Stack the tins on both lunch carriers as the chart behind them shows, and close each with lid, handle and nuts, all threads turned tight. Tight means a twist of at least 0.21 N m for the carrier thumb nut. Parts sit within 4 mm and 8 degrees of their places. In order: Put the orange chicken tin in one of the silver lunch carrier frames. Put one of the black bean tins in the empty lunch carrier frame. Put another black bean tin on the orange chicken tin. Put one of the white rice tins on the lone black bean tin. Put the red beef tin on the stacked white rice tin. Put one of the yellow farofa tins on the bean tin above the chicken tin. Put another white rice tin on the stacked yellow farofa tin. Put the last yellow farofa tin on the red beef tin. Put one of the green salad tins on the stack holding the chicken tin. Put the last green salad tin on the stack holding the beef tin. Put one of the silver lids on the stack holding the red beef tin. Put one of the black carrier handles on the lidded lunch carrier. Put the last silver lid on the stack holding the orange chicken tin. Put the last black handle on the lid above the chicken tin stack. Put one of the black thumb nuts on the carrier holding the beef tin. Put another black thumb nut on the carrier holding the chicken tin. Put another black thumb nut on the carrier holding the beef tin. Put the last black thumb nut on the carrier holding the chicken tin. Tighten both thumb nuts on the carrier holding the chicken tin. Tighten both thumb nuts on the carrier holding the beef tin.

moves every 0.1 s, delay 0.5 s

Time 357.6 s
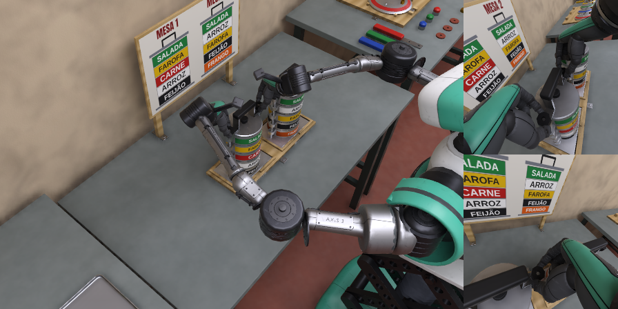C550 R529740500465594497492500600009t513530624i516564625m506545562r490543556l478542551e626708510 L505740473534594502504501400011t516472624i515438625m507455562r490457555l478458551e535711382

Rt502494500m500498507l501498505 Lt500504500m500502507r500502506l501502505
Rt502497500i500502499m500499509r500497504l500499503 Lt500502501i500497501m499501508r500501504l501501504
Rt501501500m500500506r500499505l501498505 Lm499501508r500501507l501501506
Ri499499500m500501504r500499505 Lt500499501
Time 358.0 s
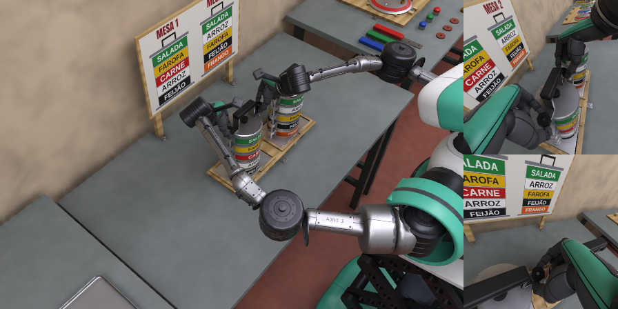C550 R529740500465594497492500600013t512527624i516567626m506545562r490543556l478542551e626708510 L505740473534594502504501400015t516475624i515435625m507455562r490457555l478458551e535711382

Rr500501503 Lt500499500r500501505l501501504
R500500501500491500500m500500502r500500502l500500502 L500499499500489500500m500500502r500500502l500500502
R499500502500476500500 L500498497499473500500r500500501
R500499503501463500500 L500498496499459500500
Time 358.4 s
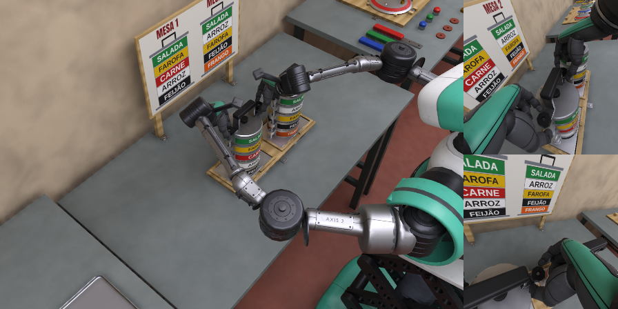C550 R529740500465594497493500600022t514521624i516573626m506543569r490541560l478540555e626708510 L505740473534594502504500400022t515479624i515428626m507456569r490459560l478460554e535711382

R500498502501458500500e529505524 L502498496500453500500
R500499502500457501500 L503499497500452500500
R498499502499457501500 L504500498500452500500
R498500502499457501500 L503500499500451500500
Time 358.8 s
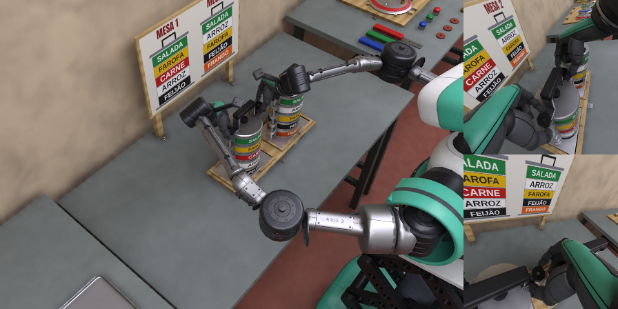C550 R529740500466594496489500599020t515522624i515572626m506543574r490540565l479539559e627708511 L505740473534594503508500400020t515478624i515428626m506457573r490460566l479461559e535711381

R498499502500459501500 L503500499500450500500e500487507
R498499502500468501500 L502500499500451500500
R499498501500483501500 L503499500500453500500
L502500500499464500500
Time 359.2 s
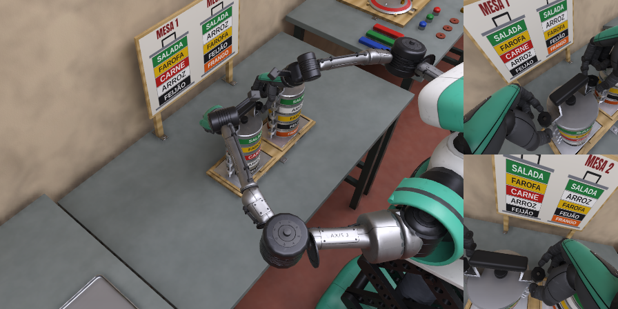C550 R529740500473594480440500580020t515522624i515572626m506543574r490540566l478539559e637710519 L505740472526594521563500422020t515478624i515429626m506457574r490460566l478461560e536709364

L501499500499481500500
hold
L500500499
hold
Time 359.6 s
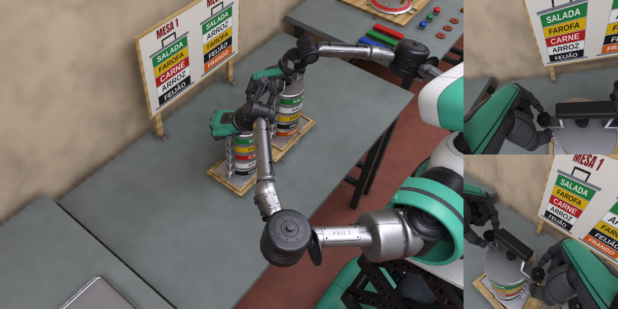C550 R529740501487594469407500538020t515522624i515572626m506543574r490540566l478539559e640714521 L505740472507594534598500478020t515478624i515429626m506457574r490460566l478461560e536704366

R500500500
hold
hold
L501501500
